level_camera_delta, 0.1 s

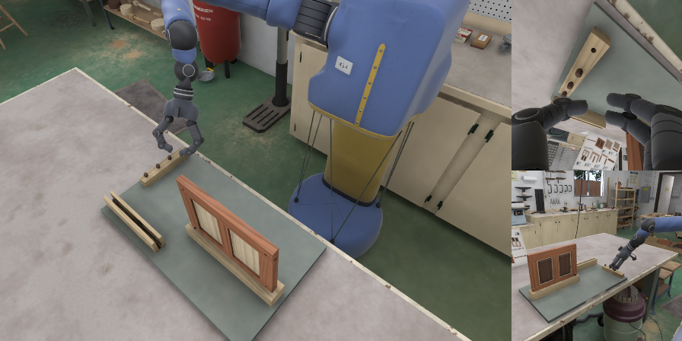R -284 782 735, -21 80 -56, 97 12 -19, 26, tips 0 -25 159, 15 24 160, -15 23 160. Base. Camera 890, -2 77 64, 100 3 0

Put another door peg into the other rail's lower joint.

R483496522498523477500t500500500i500500500m500500500
